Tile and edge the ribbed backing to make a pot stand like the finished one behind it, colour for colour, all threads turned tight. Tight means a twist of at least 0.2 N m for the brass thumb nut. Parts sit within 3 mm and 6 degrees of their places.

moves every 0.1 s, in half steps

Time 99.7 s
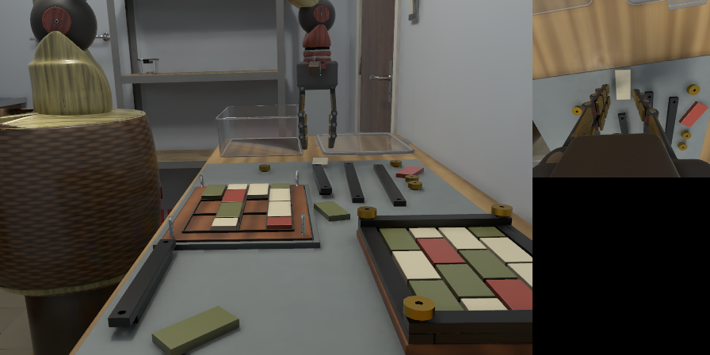C513 R531543536499600499599501488048e464393525

R506520514
R500512503
R499504499
R499502499
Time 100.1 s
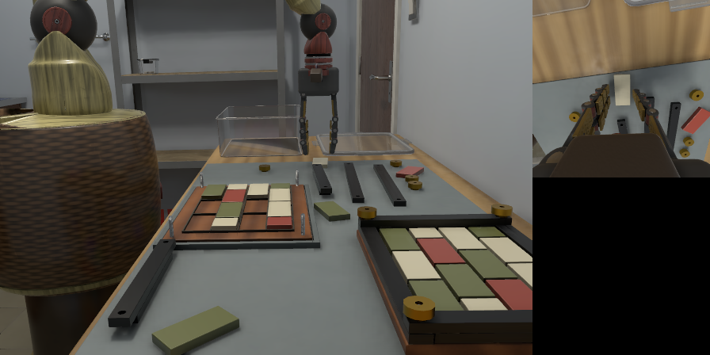C513 R532546537500600500599500488048e466395526

hold
R499498499
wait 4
R500498497
hold
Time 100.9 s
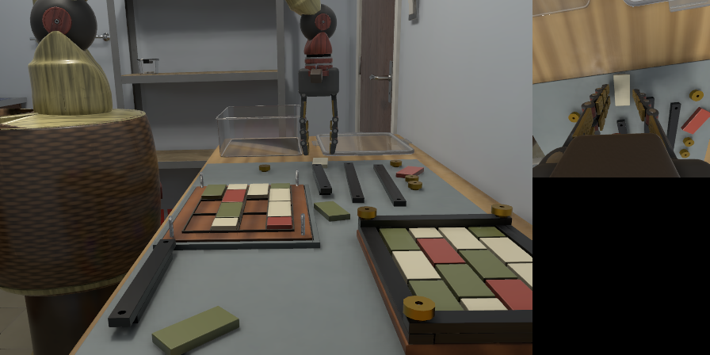C513 R532546537500600500599500488048e466395526

R498496496
hold
hold
R499506499
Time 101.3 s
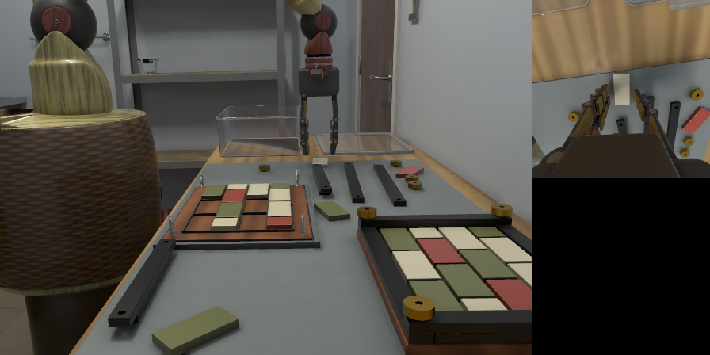C513 R532546537500600500599500488048e466395526

R500514497
R500518497
R500516497
R499512499
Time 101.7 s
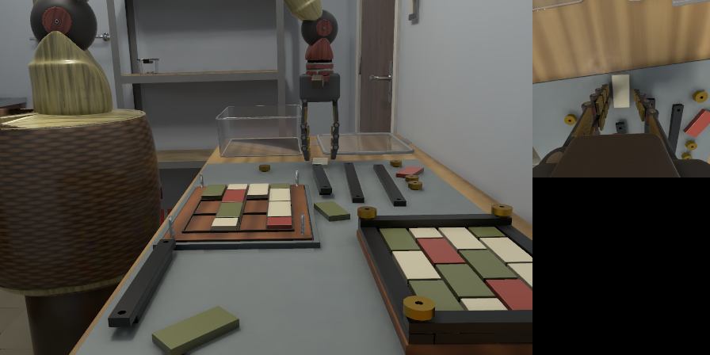C513 R532550536500600500599500488048e468397526

R497506500
R497502500
hold
hold
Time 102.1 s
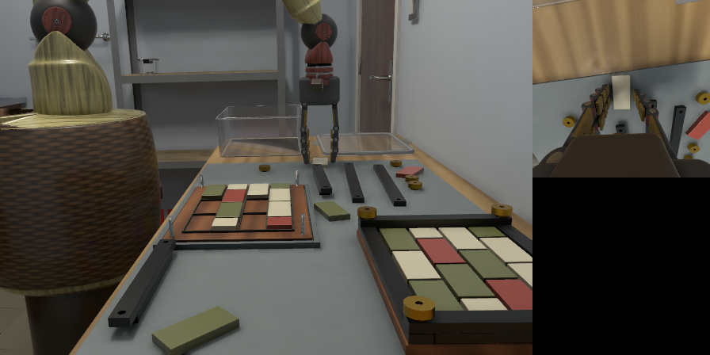C513 R532551537500600500599500488048e469398526

R499496499500502500474
hold
hold
hold
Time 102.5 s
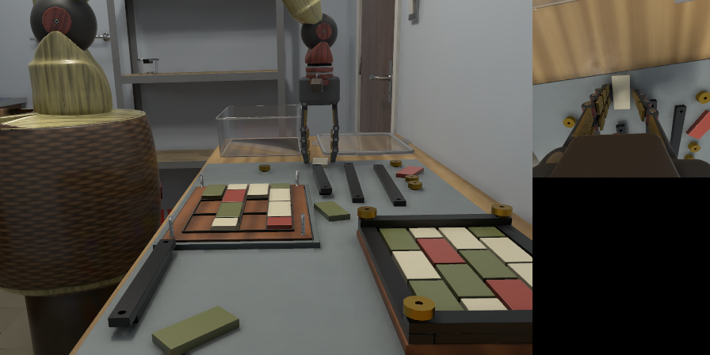C513 R532551537500600500599500487047e469398526

hold
hold
hold
hold
